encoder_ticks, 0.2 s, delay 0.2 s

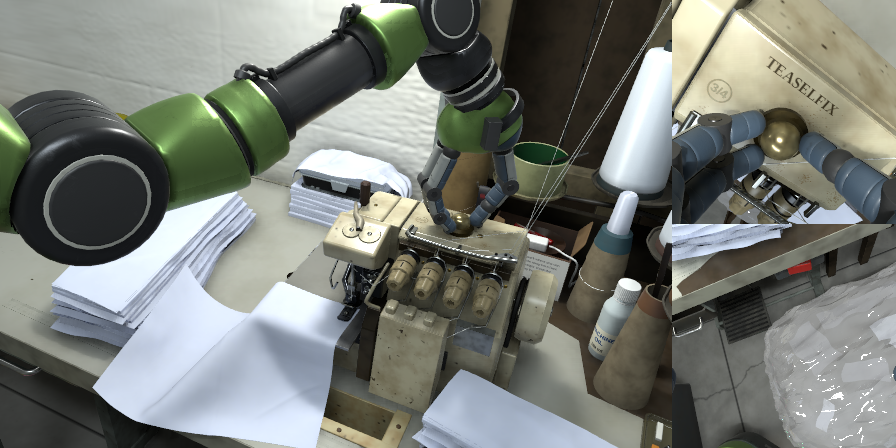R joints -6 17 97 58 -98 72, 608 -21 157, 41 39 -82, 52 -84 -15, 126, tips 0 -75 146, 12 74 147, -12 74 147. L joints 17 52 58 20 -74 150, 776 401 231, 0 0 -100, 97 -23 0, 20, tips 0 18 146, 12 -19 147, -12 -19 147. Torso joints 599. Camera 433 -81 569, 30 79 -53, 94 -33 3
1977,2236,3147,2710,931,2862,126,0,-75,146,12,74,147,-12,74,147,2246,2637,2703,2274,1203,3756,20,0,18,146,12,-19,147,-12,-19,147,599

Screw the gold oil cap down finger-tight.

1978,2236,3147,2710,931,2862,126,0,-75,146,12,74,147,-12,74,147,2247,2638,2701,2274,1203,3756,2,0,-7,133,12,1,139,-12,3,138,599
